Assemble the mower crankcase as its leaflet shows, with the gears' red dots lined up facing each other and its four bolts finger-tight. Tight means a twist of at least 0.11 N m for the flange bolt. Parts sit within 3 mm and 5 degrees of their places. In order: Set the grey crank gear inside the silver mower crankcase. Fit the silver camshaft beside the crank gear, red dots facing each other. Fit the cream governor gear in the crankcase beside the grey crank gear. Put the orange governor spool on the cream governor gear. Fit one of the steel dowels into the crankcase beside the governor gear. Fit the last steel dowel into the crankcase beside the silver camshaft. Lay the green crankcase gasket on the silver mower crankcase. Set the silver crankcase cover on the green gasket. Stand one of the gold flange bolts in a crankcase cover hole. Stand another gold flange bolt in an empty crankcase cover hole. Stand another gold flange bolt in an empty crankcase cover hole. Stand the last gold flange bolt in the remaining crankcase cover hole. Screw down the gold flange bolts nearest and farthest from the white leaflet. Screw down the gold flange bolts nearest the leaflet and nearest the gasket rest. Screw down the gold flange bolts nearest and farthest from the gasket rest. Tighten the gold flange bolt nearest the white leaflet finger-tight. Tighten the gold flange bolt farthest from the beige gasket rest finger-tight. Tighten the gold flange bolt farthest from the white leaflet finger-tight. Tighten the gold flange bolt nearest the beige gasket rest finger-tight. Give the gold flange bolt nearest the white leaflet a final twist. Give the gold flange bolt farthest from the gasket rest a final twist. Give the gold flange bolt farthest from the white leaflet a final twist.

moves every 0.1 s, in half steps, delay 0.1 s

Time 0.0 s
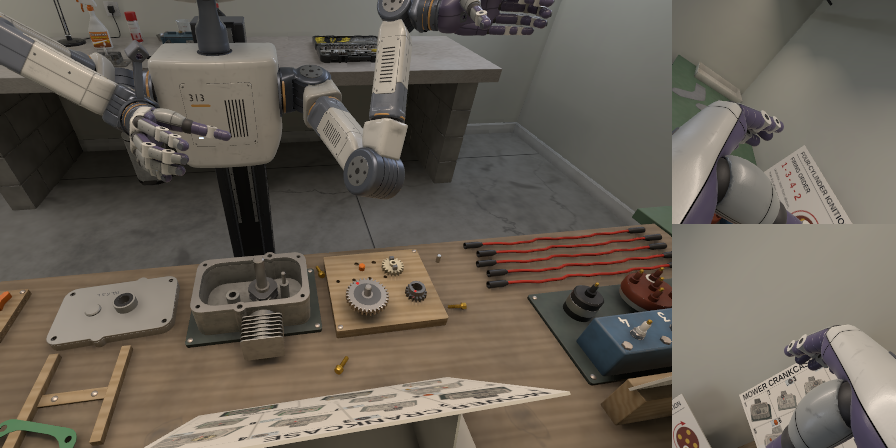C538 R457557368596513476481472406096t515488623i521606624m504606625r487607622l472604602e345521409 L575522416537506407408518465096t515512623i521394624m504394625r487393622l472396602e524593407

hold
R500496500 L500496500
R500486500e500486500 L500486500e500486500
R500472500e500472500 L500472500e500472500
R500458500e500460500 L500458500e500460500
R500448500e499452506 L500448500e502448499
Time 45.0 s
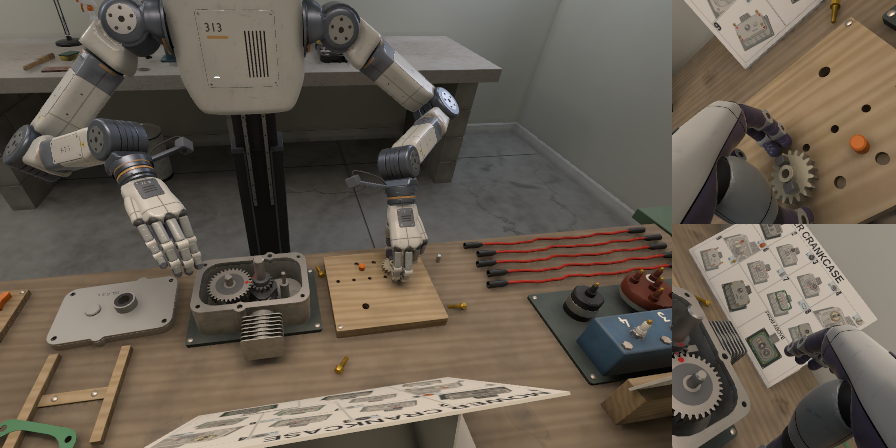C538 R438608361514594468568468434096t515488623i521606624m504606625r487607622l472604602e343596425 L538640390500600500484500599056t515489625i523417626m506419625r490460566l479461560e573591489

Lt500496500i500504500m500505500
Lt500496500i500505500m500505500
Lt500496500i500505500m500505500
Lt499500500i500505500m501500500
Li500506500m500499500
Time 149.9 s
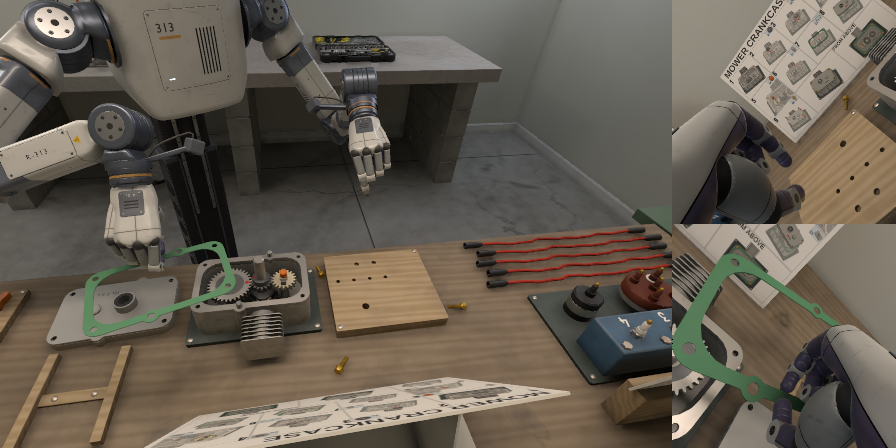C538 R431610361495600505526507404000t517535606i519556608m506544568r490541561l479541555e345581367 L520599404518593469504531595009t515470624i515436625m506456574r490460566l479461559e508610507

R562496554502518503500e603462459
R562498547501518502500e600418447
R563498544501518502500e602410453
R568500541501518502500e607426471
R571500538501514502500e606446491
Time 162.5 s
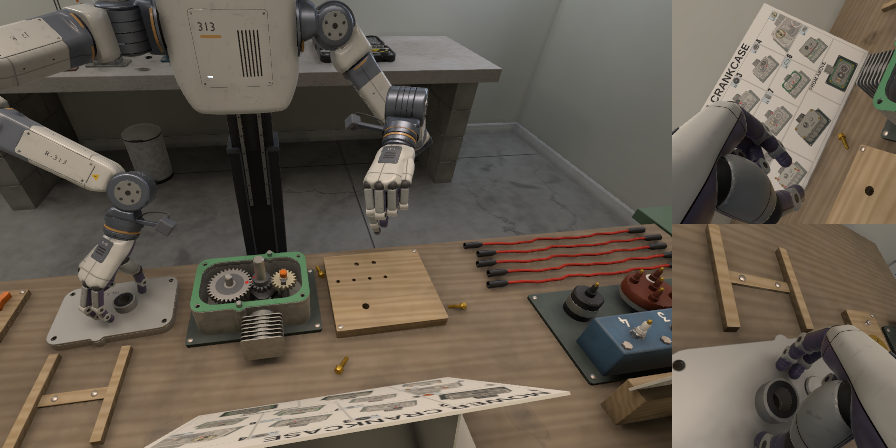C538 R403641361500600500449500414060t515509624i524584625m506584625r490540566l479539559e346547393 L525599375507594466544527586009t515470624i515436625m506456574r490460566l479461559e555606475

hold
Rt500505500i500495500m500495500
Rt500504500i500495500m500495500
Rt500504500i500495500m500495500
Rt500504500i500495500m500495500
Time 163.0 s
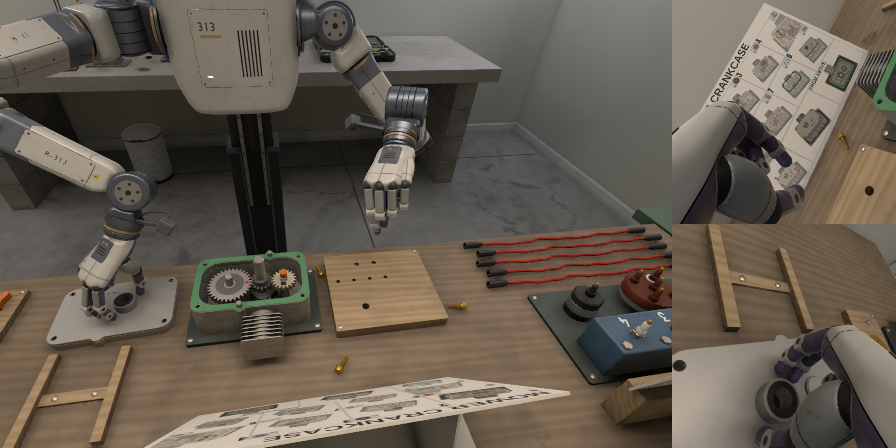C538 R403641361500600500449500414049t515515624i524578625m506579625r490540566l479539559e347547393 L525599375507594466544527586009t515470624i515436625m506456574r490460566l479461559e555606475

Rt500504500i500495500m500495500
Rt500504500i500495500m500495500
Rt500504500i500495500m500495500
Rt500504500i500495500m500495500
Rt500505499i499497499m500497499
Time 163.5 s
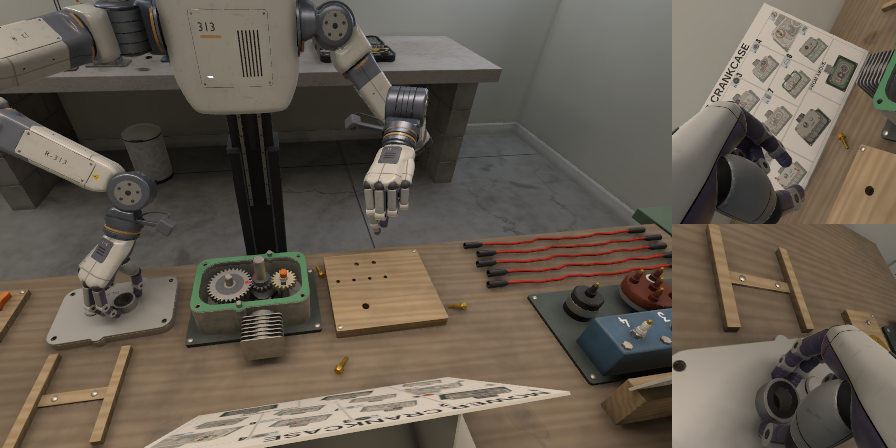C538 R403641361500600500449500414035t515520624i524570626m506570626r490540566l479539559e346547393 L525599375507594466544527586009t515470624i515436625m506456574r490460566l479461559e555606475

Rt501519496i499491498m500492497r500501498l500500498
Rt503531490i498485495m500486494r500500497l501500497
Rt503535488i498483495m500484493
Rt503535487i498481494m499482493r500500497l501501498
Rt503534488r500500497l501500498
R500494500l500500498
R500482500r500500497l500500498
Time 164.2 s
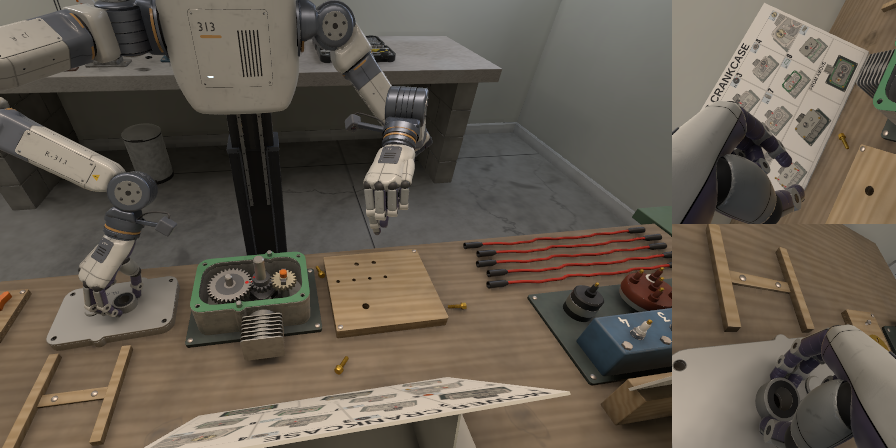C538 R403641362500600500449500414032t515522624i525569625m506569625r491540561l479540555e346547393 L525599375507594466544527586009t515470624i515436625m506456574r490460566l479461559e555606475

R503462500
R507440500r499500497l500501498
R518426502e497462500
R527418503e505454497
R534418503r500501499l500501499e514456492
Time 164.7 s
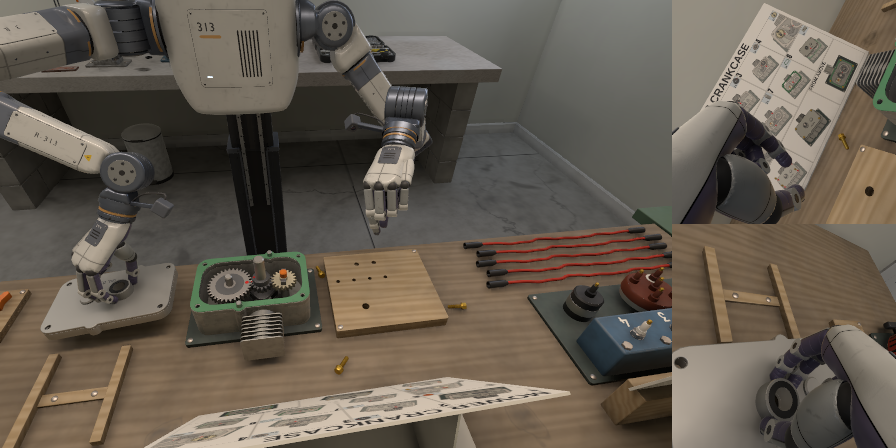C538 R406627362501600500449500414032t515522624i525568625m505569626r490540558l478541552e345540394 L525599375507594466544527586009t515470624i515436625m506456574r490460566l479461559e555606475

R534420503e517460493
R536420502500502500500
R535422505r500501499l500501499
R535424505
R537426504e529462492
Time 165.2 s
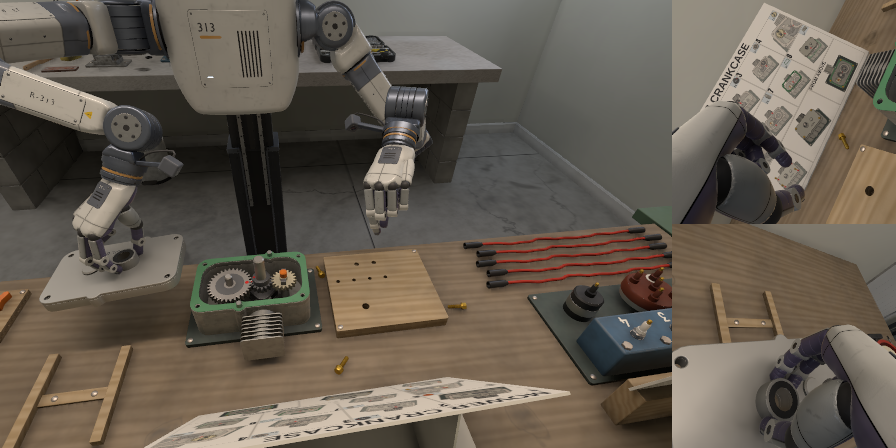C538 R414609362501600500448500414032t515522624i525568625m505569626r490541557l478542551e348533392 L525599375507594466544527586009t515470624i515436625m506456574r490460566l479461559e555606475

R542434505t504534488i496482495r500502499e536464489
R552444505501502502500e549472483
R561464506e560482477
R571480507500502500500e570490475
R579492508498502501500e579496474
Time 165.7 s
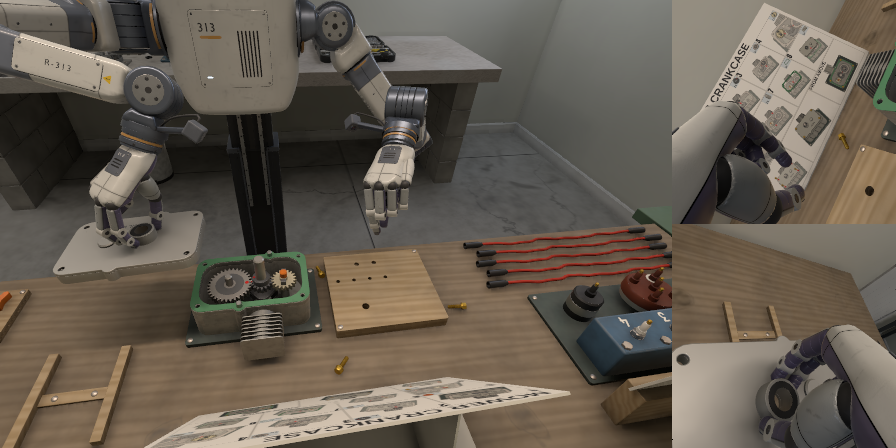C538 R428596364500600500447501415032t516522624i524569626m505569625r490543556l478542551e362525388 L525599375507594466544527586009t515470624i515436625m506456574r490460566l479461559e555606475

R582496509498502501500e586498476
R583496507500502500500e584502480
R582498509500502500500e585506485
R580502510500502500500e585506489
R582506509
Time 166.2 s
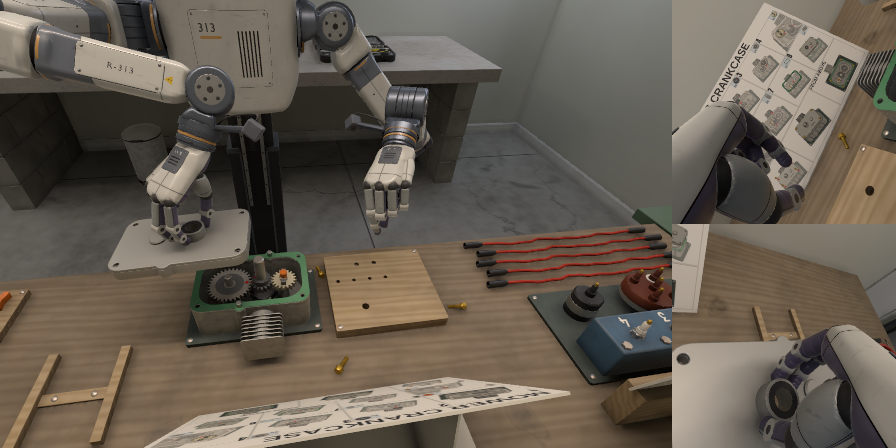C538 R449597366500600500446500416032t516522624i524569626m505569625r490543556l478542551e383526383 L525599375507594466544527586009t515470624i515436625m506456574r490460566l479461559e555606474

R581512507500502500500
R579520508500504500500
R570526509
R559532507
R539528504t502534488i498481494
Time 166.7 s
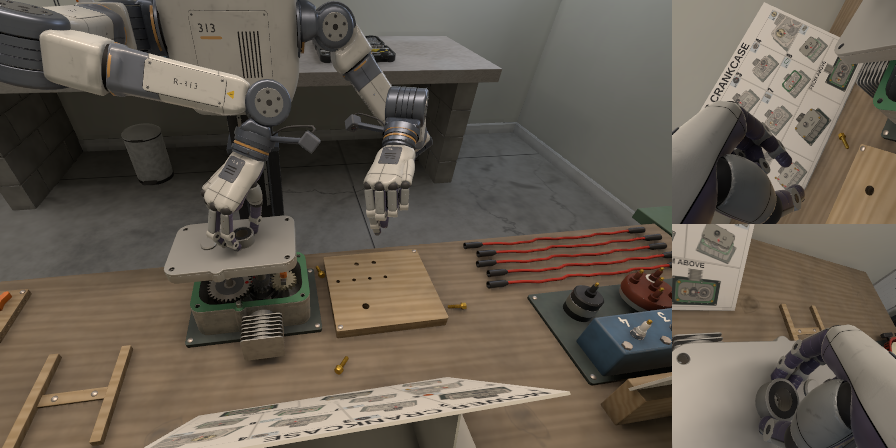C538 R466602368500600501444500417032t516522624i524569626m505569625r490543556l478542551e399531382 L525599375507594466544527586009t515470624i515436625m506456574r490460566l479461559e555606474

R518514502
R503500500
hold
hold
hold
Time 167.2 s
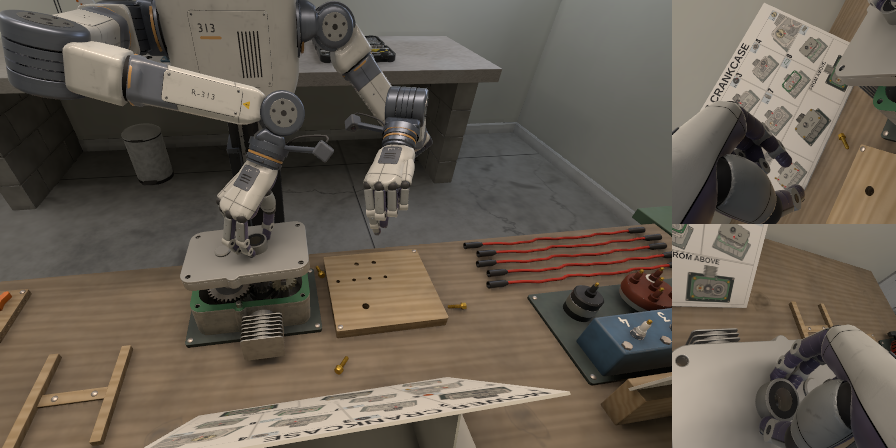C538 R470605368500600500444500417032t516522624i525569625m505569626r490543555l478542551e405534383 L525599375507594466544527586009t515470624i515436625m506456574r490460566l479461559e555606474

hold
R503496500501500509500e518490505
R503494500503498515500
R503494500502498513500
hold
hold
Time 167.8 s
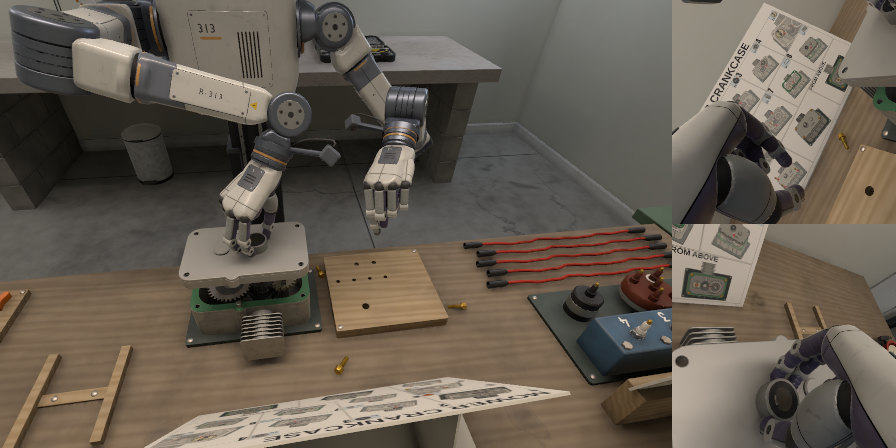C538 R470605368493600502445498417032t516522624i525569625m505569626r490543556l478542551e408533384 L525599375507594466544527586009t515470624i515436625m506456574r490460566l479461559e555606474

R500496500501500502500
hold
hold
hold
R501506502
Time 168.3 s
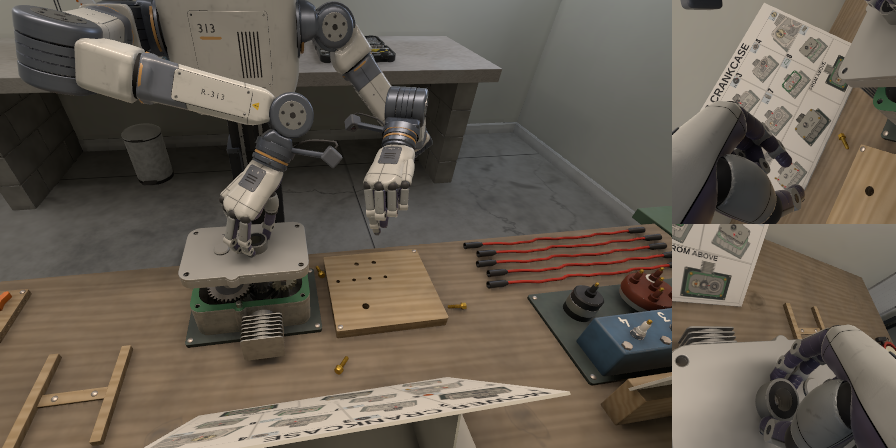C538 R470605368493600502445498417032t516522624i525569625m505569626r490543556l478542551e409533384 L525599375507594466544527586009t515470624i515436625m506456574r490460566l479461559e555606474

R500512503500498500500
R498516501
R500512500
R500506500
hold
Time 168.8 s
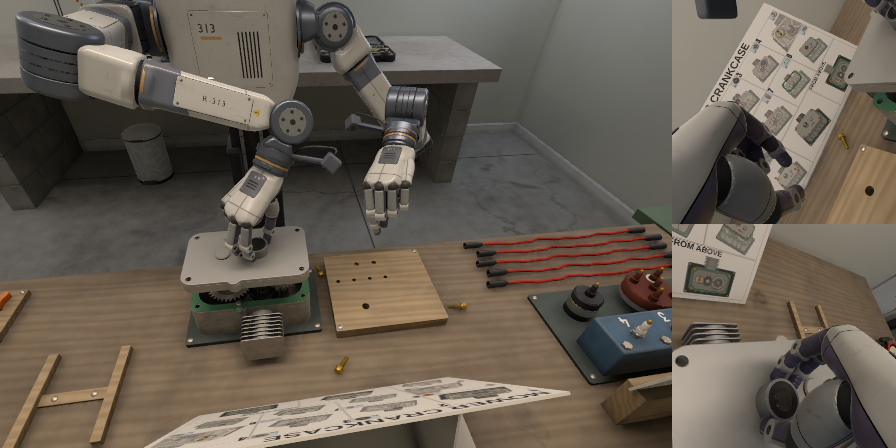C538 R470608368493600502445498416032t516522624i525568625m505569626r490543555l478542551e409535384 L525599375507594466544527586009t515470624i515436625m506456574r490460566l479461559e555606474

hold
hold
hold
R500512500
R500526500
R500534503
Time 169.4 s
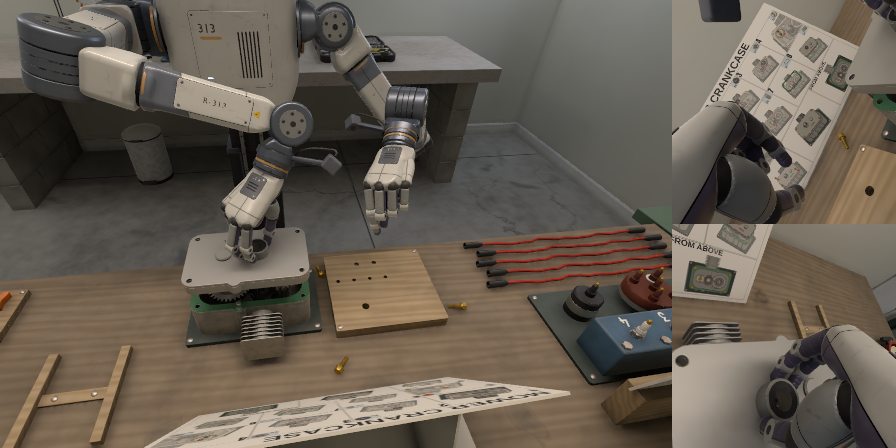C538 R470610368493600502445498416032t516522624i525568625m505569626r490543555l478542551e409537384 L525599375507594466544527586009t515470624i515436625m506456574r490460566l479461559e555606474

R500530500
R501526502
R500520500
R501512502
hold
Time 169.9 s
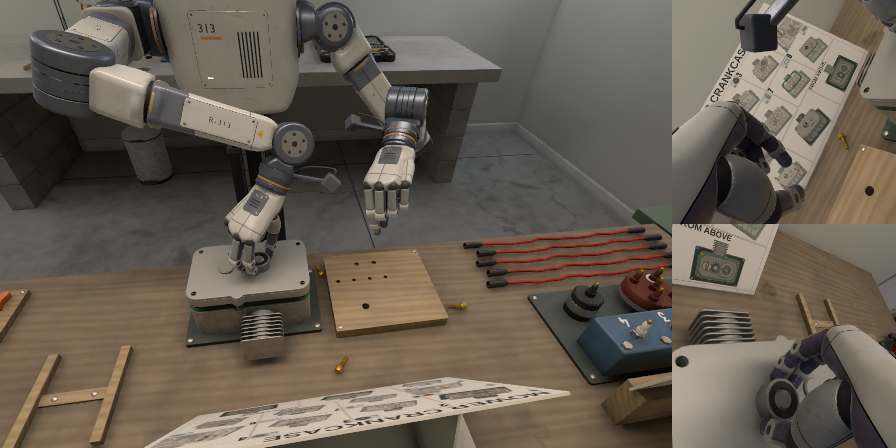C538 R470618368493600502445498416032t515522624i525568625m505569626r490543556l478542551e410541384 L525599375507594466544527586009t515470624i515436625m506456574r490460566l479461559e555606474

hold
hold
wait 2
R501494502
hold
hold
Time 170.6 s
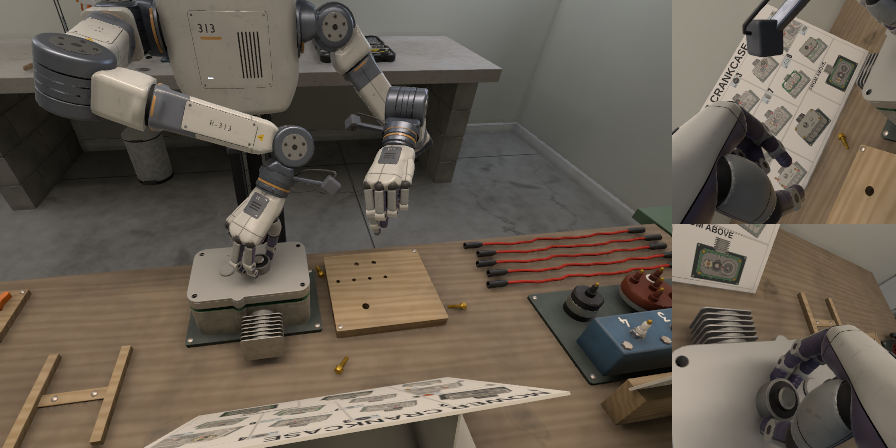C538 R470618368493600502445498416032t515522624i525569625m505569626r490543556l478542551e410541384 L525599375507594466544527586009t515470624i515436625m506456574r490460566l479461559e555606474

hold
R501500502e503496500
R501504502e503498500
R501504502e503500500
Re503500500
hold
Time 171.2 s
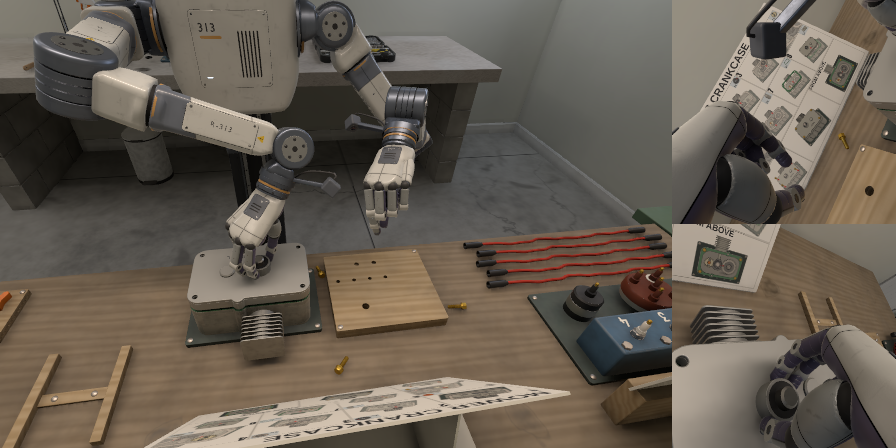C538 R470619368493600502445498416032t515523624i525569625m505569626r490543556l478542551e411541384 L525599375507594466544527586009t515470624i515436625m506456574r490460566l479461559e555606475

hold
R501500502
R501504502e500514500
Rt502534488i496481494m501482492
hold
hold
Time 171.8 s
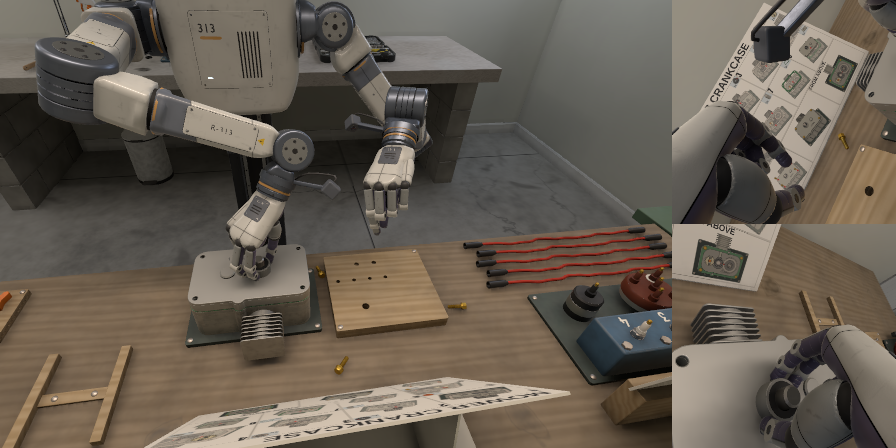C538 R470620368493600502445498416032t515522624i524569626m506569626r490543555l478542551e410543384 L525599375507594466544527586009t515470624i515436625m506456574r490460566l479461559e555606474

hold
R501500502t501518496i499490498m500491497
Rt500499500i500499500m500499500
Rt501495500i500505500m500503500
Rt501486500i499516500m500511500r500498504l501498503
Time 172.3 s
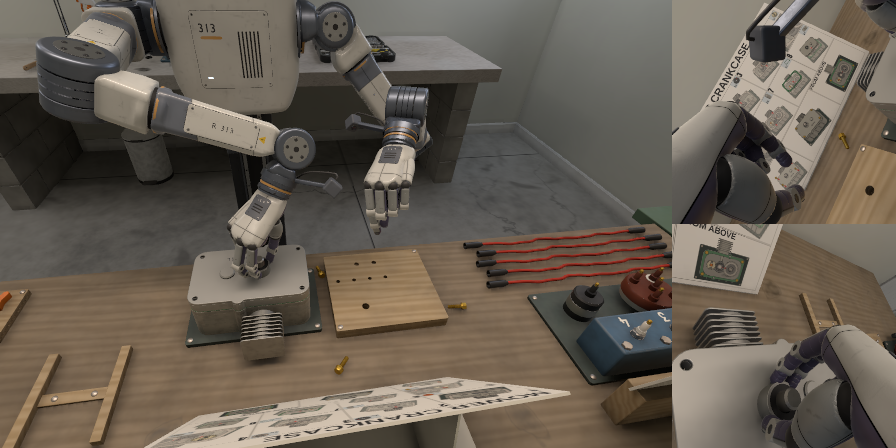C538 R471619368493600501445497416034t515522624i524569625m507572626r490543555l478542551e411543384 L525599375507594466544527586009t515470624i516436625m507456575r490460566l479461559e555606474

Ri500514500m500511499r500499505l501497505
R497504502m500508500r500499505l501498506
Rt500497500r499500504l501499505
Rr499500503l500500504
R500494500l500500502
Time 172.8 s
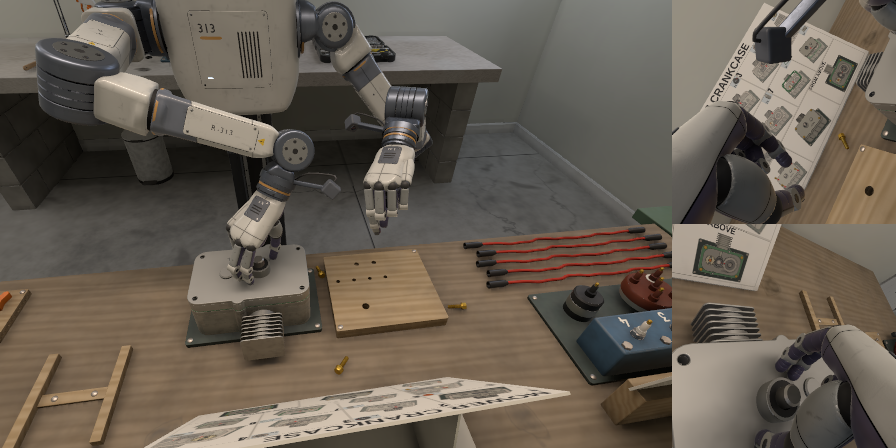C538 R470620368493600502445498416057t515511624i524583625m507583626r490542562l479539558e410543384 L525599375507594466544527586009t515470624i515436625m506456575r490460566l479461559e555606474

R499484498r500500502l500500501
R499472498
R500462500
R500464500r500499501
R500478500
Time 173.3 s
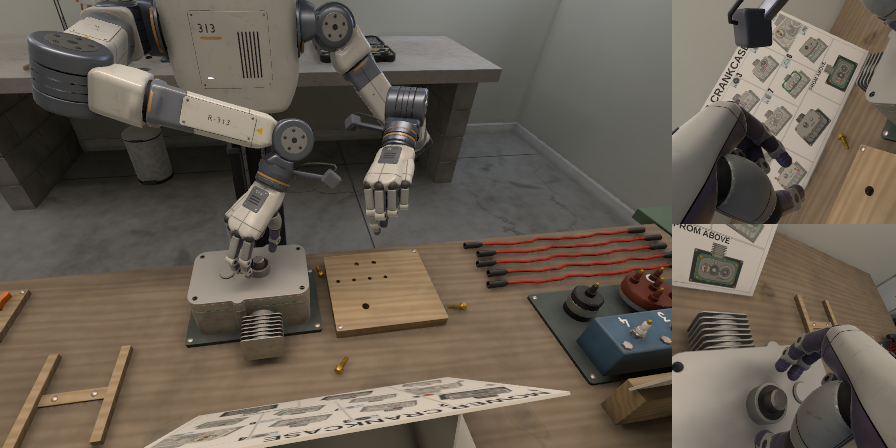C538 R470613368493600502445498416057t515510624i524583625m507583626r490542564l478539559e409540383 L525599375507594466544527586009t515470624i515436625m506456575r490460566l479461559e555606474

Rr500499501
Rr500499501
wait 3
R500502500
hold
hold
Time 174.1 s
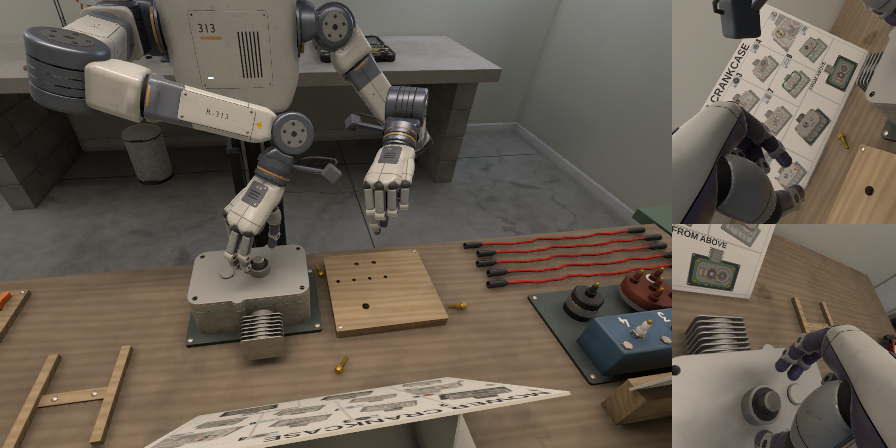C538 R470613368492600502445498416057t515510624i524583625m507583626r490540566l478539559e409540383 L525599375507594466544527586009t515470624i515436625m506456575r490460566l479461559e555606474

hold
Re496512498
Re489532498
Re484556499
Re486562500 Le498504497
R498496497500496500500e486546500 L513506498505498504500t500504500i500497500
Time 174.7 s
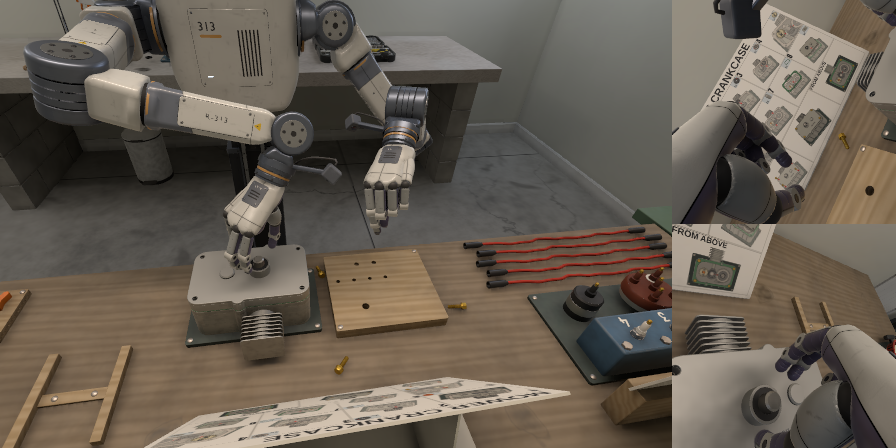C538 R470613368493600502445498416057t515510624i524583625m507583626r490540566l478539559e407548383 L525599375507594466544527586009t515470624i515436625m506456575r490460566l479461559e555606475

R494480495500488500500e480510497 L546520492514492512500
R487468492500478503500e471484493 L580532488517486517500
R482474488499468506500e463474492 L592542489514482517500
R479488488499462506500e458474493 L594548491507482510500
R475492486501460504500 L588552490501480502500
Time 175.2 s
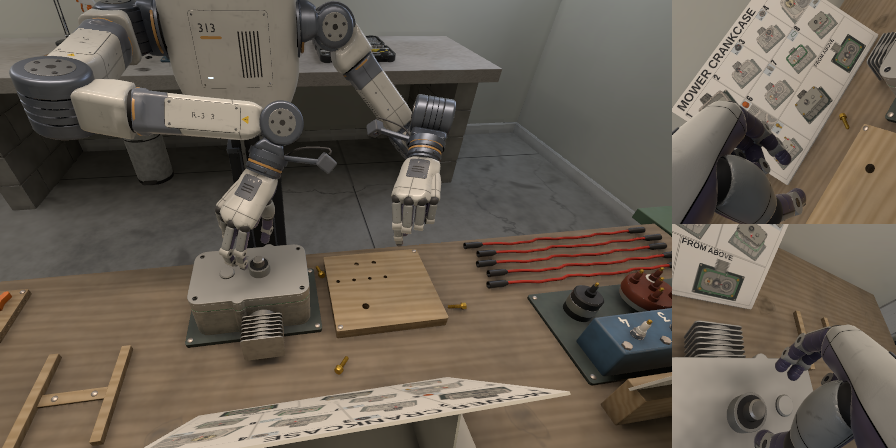C538 R467608366490599501461497408057t515510624i524583625m507583626r490540566l478539559e399547382 L540606373499597476532523592014t515474624i515433625m506456575r490460566l479461559e557605477

R475492486501462504500 L581550490501482502500
R476492487498462504500 L565542491508486511500
R476494487497462502500 L556536493513492522500
R476496487494462499500 L548532491518494529500
R476496487493462497500 L543530492519494531500
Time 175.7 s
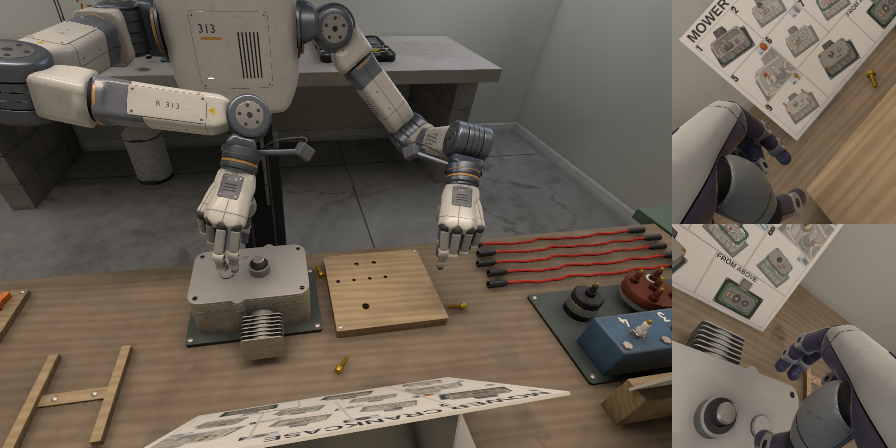C538 R461606362487599495494494400057t515510624i524583625m507583626r490540566l478539559e386542381 L558617371491598483519519596014t515474624i515433625m506456575r490460566l479461559e558604476

R476496487490462497500e436486506 L543530492520494532500
R475496488489462495500e435484509 L549536493520494532500
R476496490487464492500 L559546493519492533500
R476498490487464492500 L567558492516490530500
R476500490488466494500 L576570490516488530500
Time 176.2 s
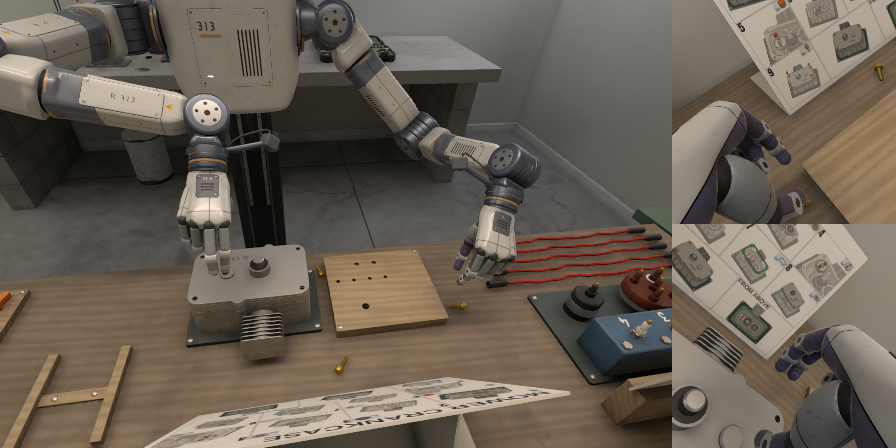C538 R455605359495598483526484405057t515510624i524583625m507583626r490540566l478539559e369540384 L569627370463593498510506599014t515474624i515433625m506456575r490460566l479461559e559599466

R478498489490466497500 L572566491513488525500
R478500489490464500500 L545542495509492516500
R476500487492464503500
R476498487493464505500e452482522
R476498487496466508500e464472518 L498500501
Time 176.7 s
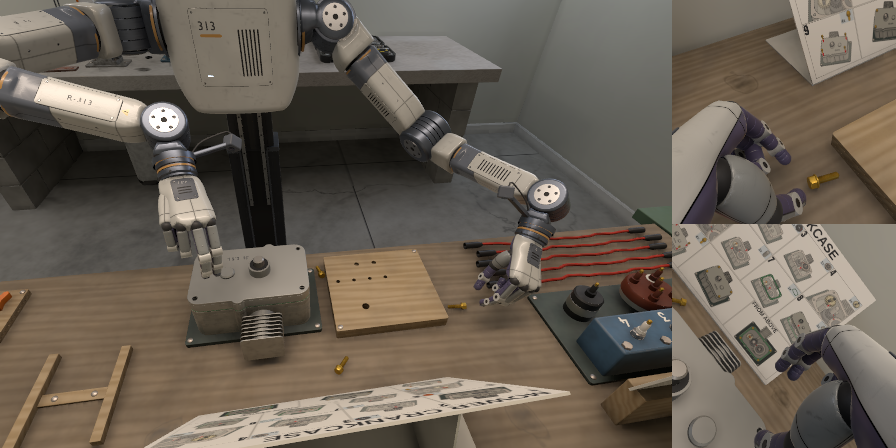C538 R450605356502597474554477419057t515510624i524583625m507583626r490540566l478539559e354538389 L580637368449586502503500600014t515474624i515433625m506456575r490460566l479461559e560595457

R478500486496466512500 L500502500
R480500485499464516500
R478504486500464517500
R478502486498464518500
R478502486497466517500
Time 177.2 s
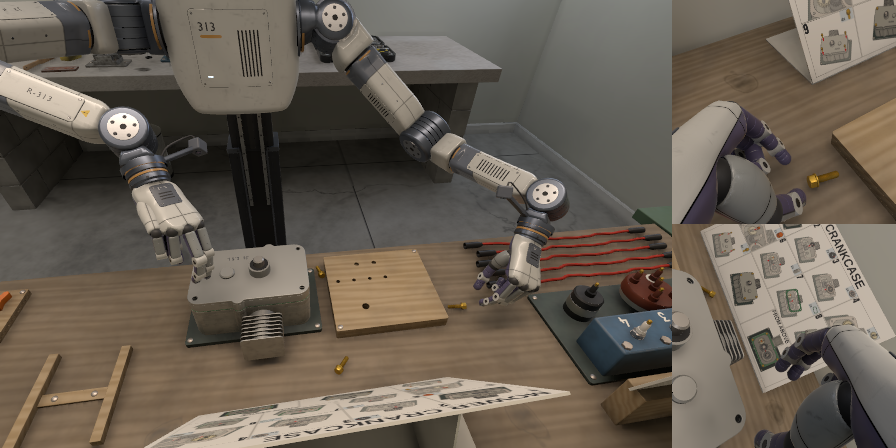C538 R444605352499596472579484441057t515510624i524583625m507583626r490540566l478539559e349530392 L580637368450587502503499600014t515474624i515433625m506456575r490460566l479461559e560595457

R476502487498464514500
R476504487497464510500
R475506486496464508500e494464512
R475506486496462505500e504460509
R476506487497464502500e515450507
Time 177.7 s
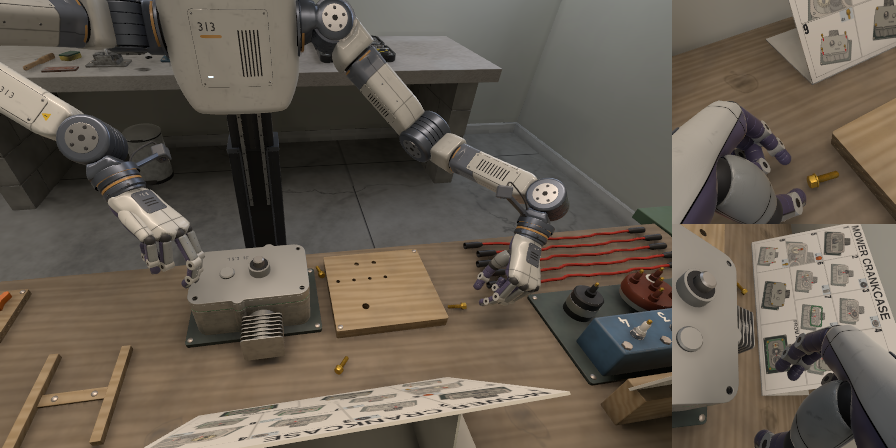C538 R439606349498595469594491466057t515510624i524583625m507583626r490540566l478539559e348522394 L580637368450587502503500600014t515474624i515433625m506456575r490460566l479461559e560595457

R483502490496472501500e525448504
R489502491496482501500e514474502
R491502491496486501500e481522504
R491502494498486501500e456556507
R486504498500484500500e452564509
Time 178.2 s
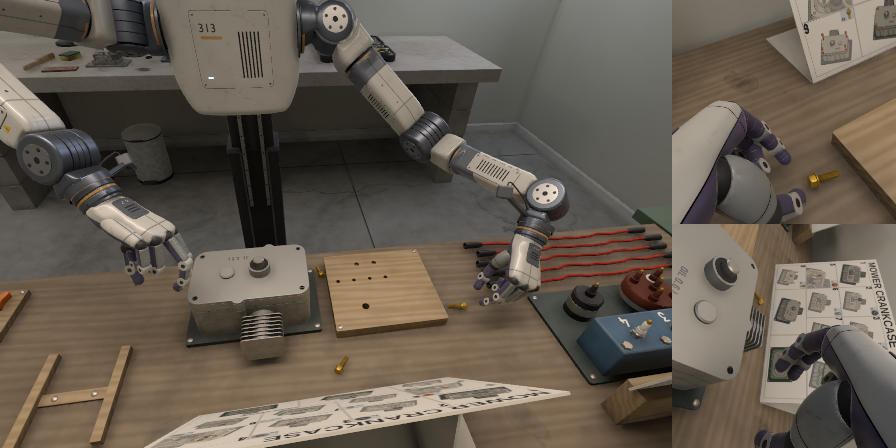C538 R435607346504594465599491488057t515510624i524583625m507583626r490540566l478539559e350516395 L580637368450587502503500600014t515474624i515433625m506456575r490460566l479461559e560596457

R483506493497476500500e452580512
R480506489494468499500
R483506493497474500500
R490500497497486500500
hold
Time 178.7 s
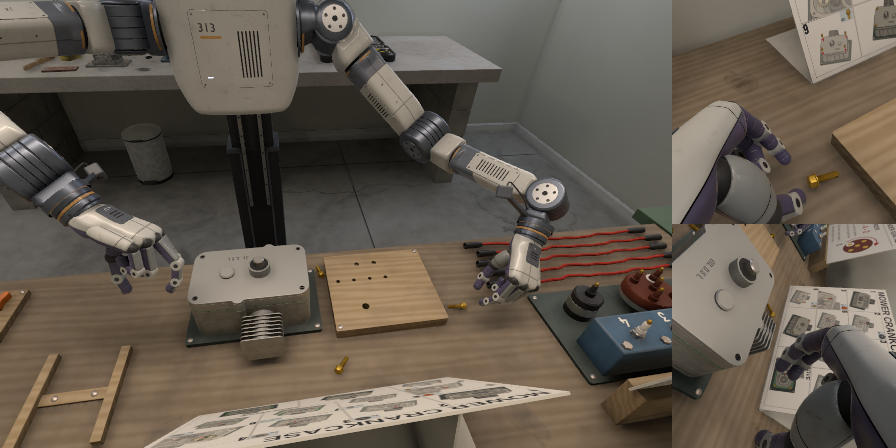C538 R431608344512593465599491509057t515510624i524583625m507583626r490540566l478539559e338535399 L580637368450587502503499600014t515474624i515433625m506456575r490460566l479461559e560596457

hold
R502500499
L496506501
L480520499500498500500
L470532499
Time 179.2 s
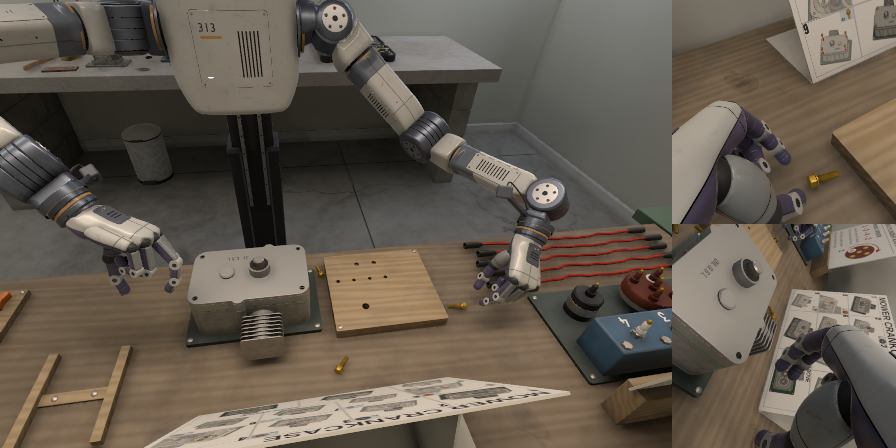C538 R431608344512593464599491510057t515510624i524583625m507583626r490540566l478539559e338535399 L580638368450587502503499600014t515474624i515433625m506456575r490460566l479461559e560597458

L474536501
L484534501
L491528501
L496518501
hold
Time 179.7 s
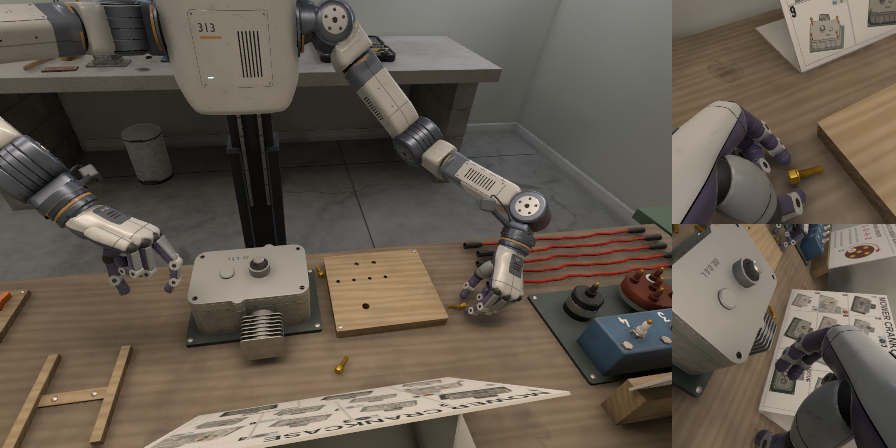C538 R431608344512593464599491510057t515510624i524583625m507583626r490540566l478539559e338535399 L575646368450587502502500600014t515474624i515433625m506456575r490460566l479461559e557600459

hold
L500502500t500497500i500502500
Lt500496500i500504500
hold
Lt500496500i500504500
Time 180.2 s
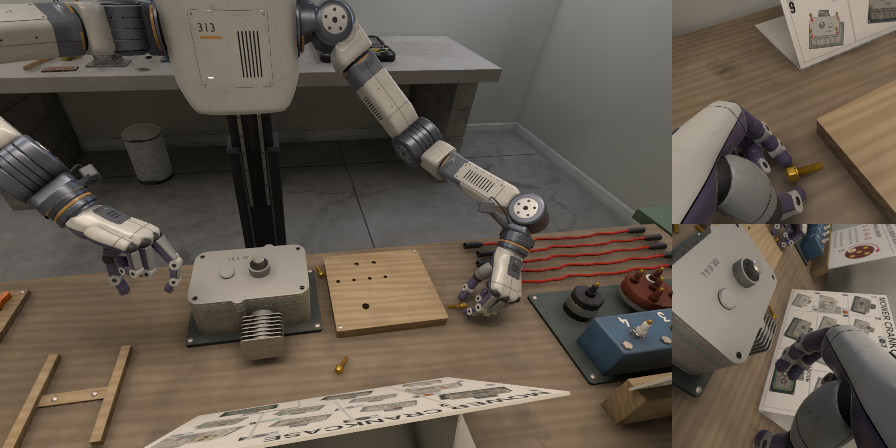C538 R431608344512593464599491510057t515510624i524583625m507583626r490540566l478539559e338535399 L575646369450587502502499600010t516471624i516436625m506456575r490460566l479461559e557600459

L499502498t499496500i500504500
Lt499496500i500504500
Lt499496500i500504500
Lt499495500i500504500
Lt499495500i501505500
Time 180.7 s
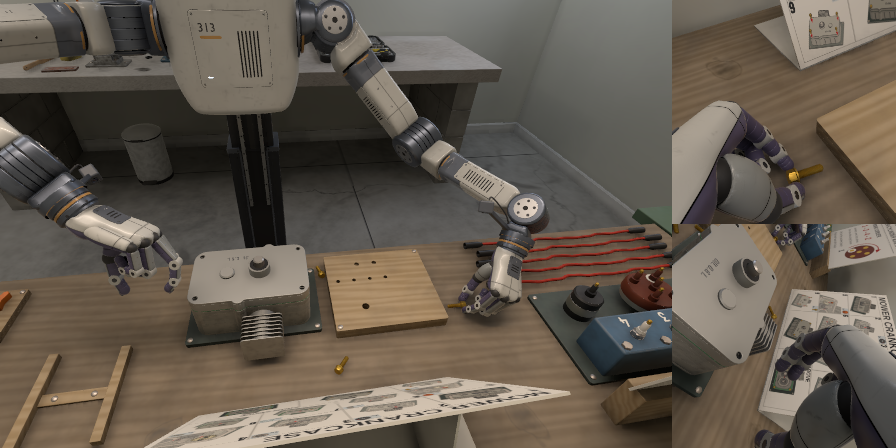C538 R431608344512593464599491510057t515510624i524583625m507583626r490540566l478539559e338535399 L575646369450587502502499600004t516468625i516441626m506456575r490460566l479461559e557600459

Lt499498499i500502499
Lt500493498i501505498m500501498r500500499l500500499
Lt500491497i501507497m500500497r500500497l501500497
hold
Li501507498m500500497r500500497
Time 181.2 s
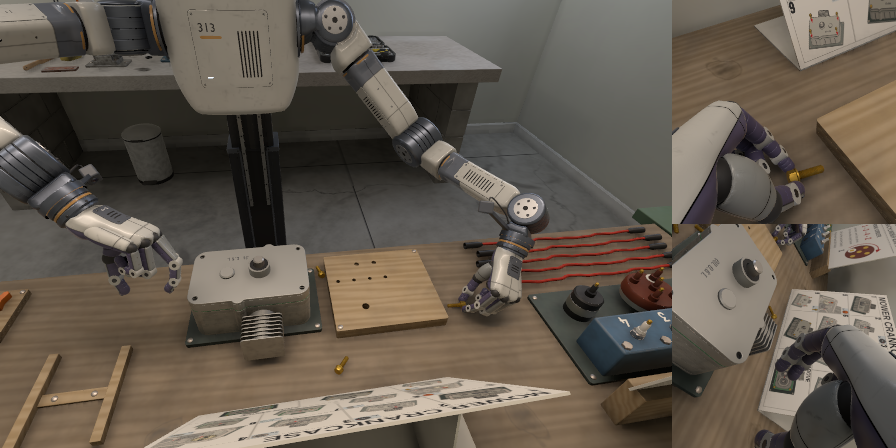C538 R431608344512593464599491510057t515510624i524583625m507583626r490540566l478539559e338535399 L574646368450587502502499600002t516467625i516443625m506456572r490460564l479461557e557600459

Lm500500497r500500497l500500497
Lm500500497
Lm500500497r500500497
L500492500m500500497r500499497l500499498
L500480500
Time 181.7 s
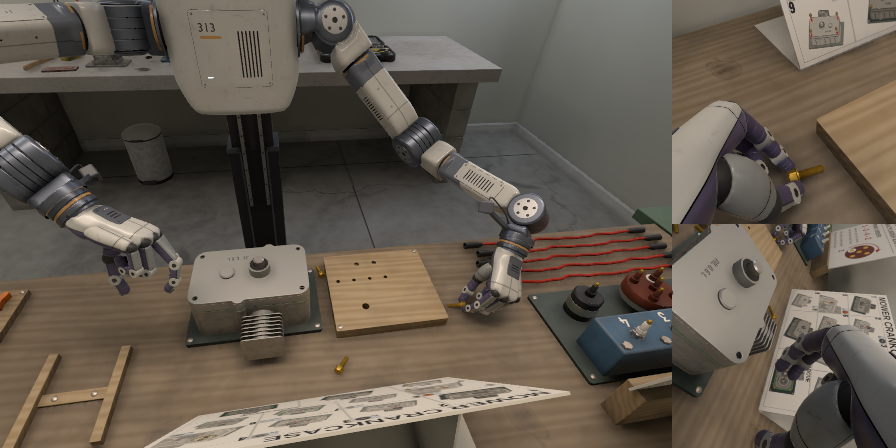C538 R431608344512593464599491510057t515510624i524583625m507583626r490540566l478539559e338535399 L574646368450587502502499600002t516467624i516443625m506456568r490460559l479461554e557600459

L494460499499500498500t500494498i501505498m500500497
L484442501498502494500t500495499i500503499m500500498r500498500l500499500
L462426502498506490500m500501500r500499501l500499501
L442420504497510485500t501495499m500500502
L429420503497514482500i501505499
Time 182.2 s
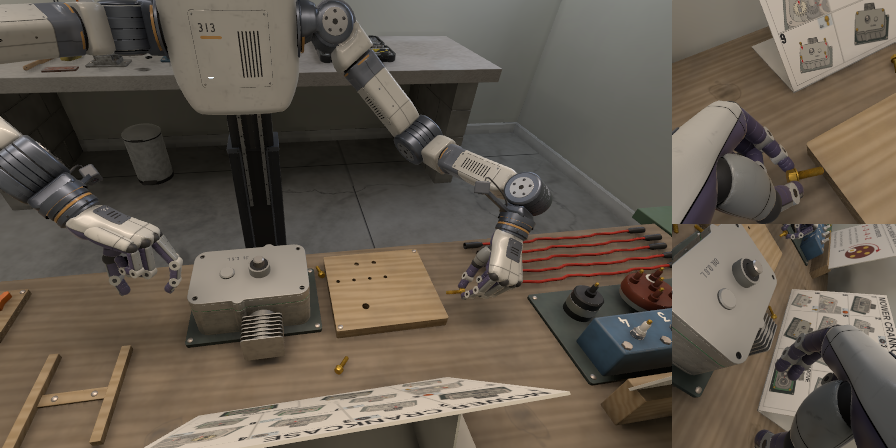C538 R431608344512593464599491510057t515510624i524583625m507583626r490540566l478539559e338535399 L568631369456590502506501600002t515466625i516442625m507456566r490458559l478459553e558601465

L427422504498514480500t501494498i501506498
L426420503498514480500t501493498i501508498m500500499
L426422506498512480500t501492498r500500499l500500499
L425426504496512481500t501491498i501508498m500500498r499499498
L425434504493514480500m500500498e499496484
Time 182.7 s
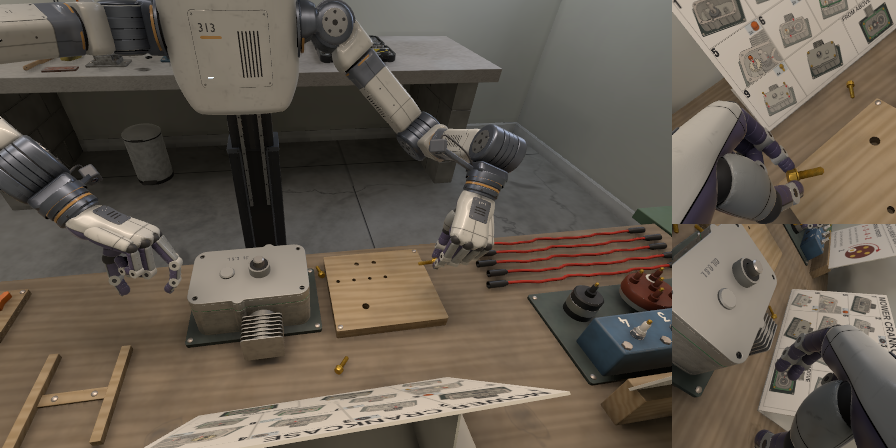C538 R431608344512593464599491510057t515510624i524583625m507583626r490540566l478539559e338535399 L550612370474597503517501599002t515466625i516442626m507456566r490458558l478459553e560599466

L419444506491514480500l500499499
L413456508488516479500
L407468507483516480500
L403478507478516479500t501493498m500499499r500500499
L399490510477516477500t502495498i501505498m500499500r501500500l501501500
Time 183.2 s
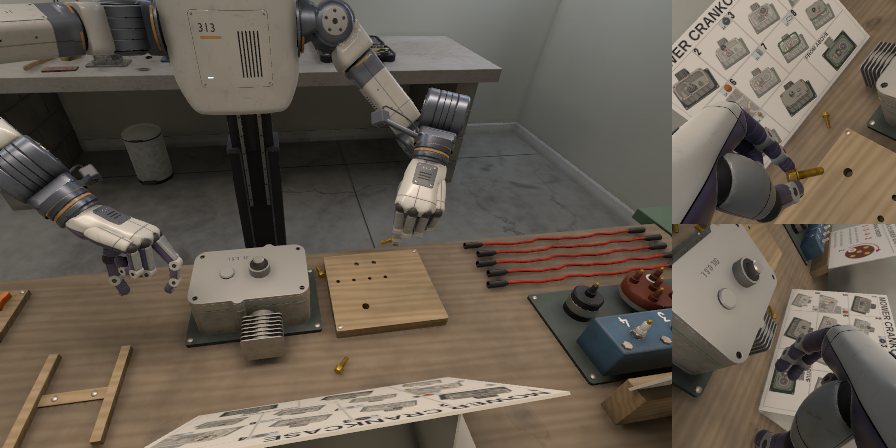C538 R431608344512593464599491510057t515510624i524583625m507583626r490540566l478539559e338535399 L528601371493600493531509595002t515466625i516442626m507455564r489457557l478458552e558600463

L393496511477518477500m500500502r500501501l501501501
L393500511478518476500t501495499r500501502l501501502
L394502509482516474500m500501502r500501502e460524474
L393502507485516472500e452520456
L391500508491516470500
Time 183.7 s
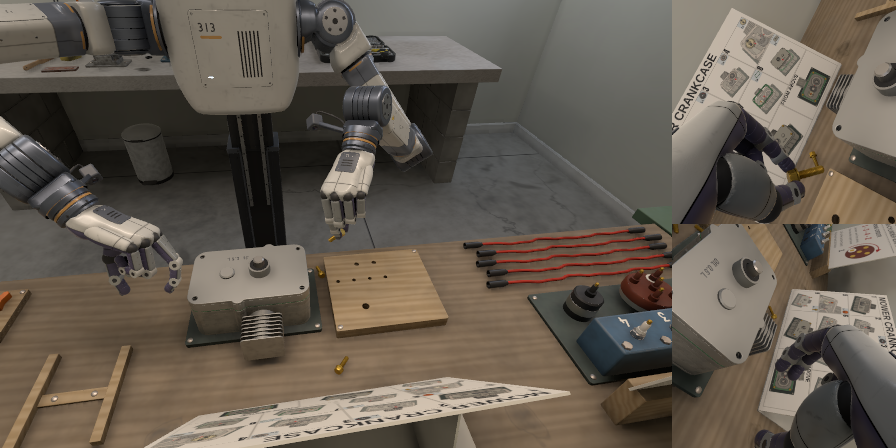C538 R431608344512593464599491510057t515510624i524583625m507583626r490540566l478539559e338535399 L502601373513596475547516587003t516467625i516443625m507456567r490459559l479459554e549606458

L391502508494516467500
L394502509496516466500
L394506509496516466500
L394508509493514469500
L394512509488516469500
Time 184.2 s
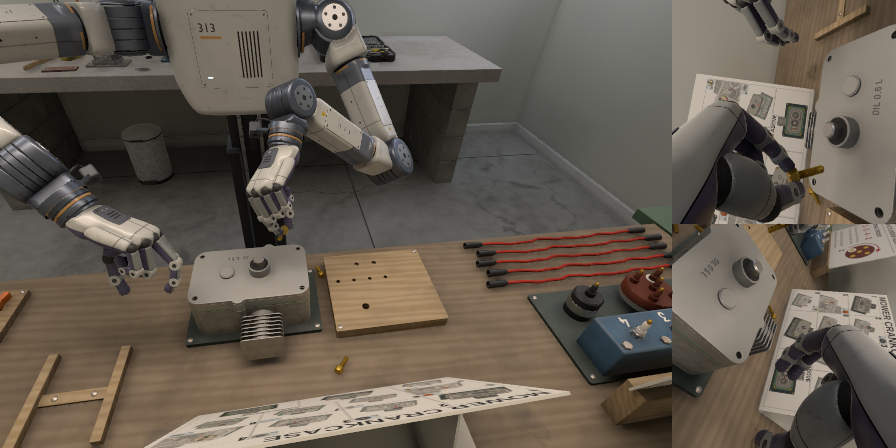C538 R431608344512593464599491510057t515510624i524583625m507583626r490540566l478539559e338535399 L476602375536587467561504579003t516467625i516443625m507456567r490459560l479459554e533606440

L395514510485516472500
L395516510484518474500
L395520510481518477500
L398522511479518478500
L402526510479518481500
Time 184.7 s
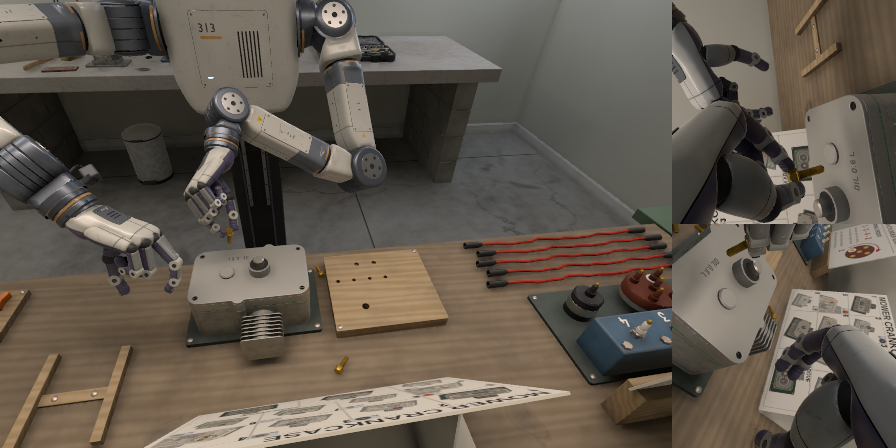C538 R431608344512593464599491510057t515510624i524583625m507583626r490540566l478539559e338535399 L450605377549571449573500569003t516467625i516443625m507456567r490459560l479459554e516606432

L427534507484514484500
L459544504491510491500
L485538503
hold
hold
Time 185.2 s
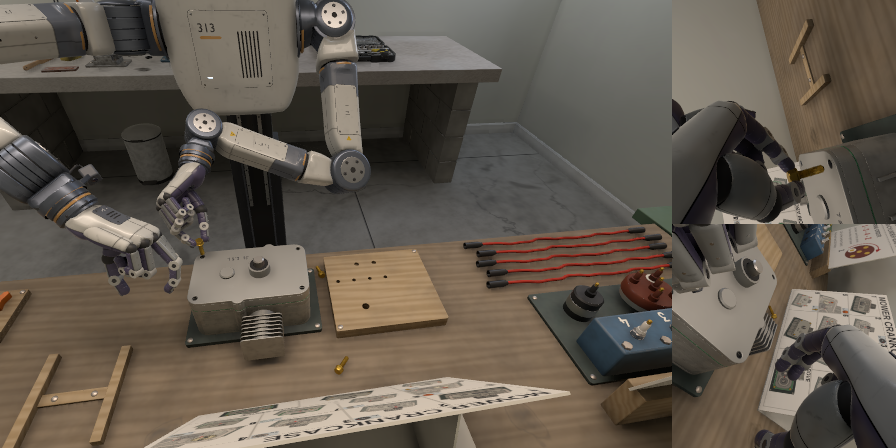C538 R431608344512593464599491510057t515510624i524583625m507583626r490540566l478539559e338535399 L439613377550563440577499563003t516467625i516442625m507456567r490459560l479459554e511608432

L500500500500500500500
hold
R496510505503502500500
R487530516504508499500 L499502498499500498500
R478550528507512500500 L498502497
